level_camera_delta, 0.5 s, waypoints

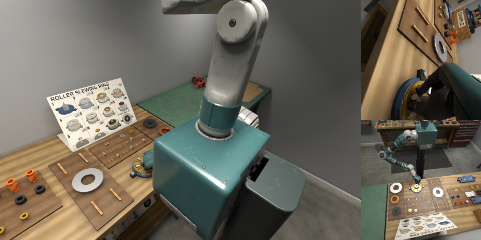R -70 719 606, -19 92 35, -88 -1 -47, 2, tips 16 34 125, 16 58 126, 7 44 66, -10 42 59, -22 40 54. Base. Camera 757, 6 57 82, 99 -11 0

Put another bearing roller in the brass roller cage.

R501502499508500504498t501506498i501494498m500500503r500499502l501499502
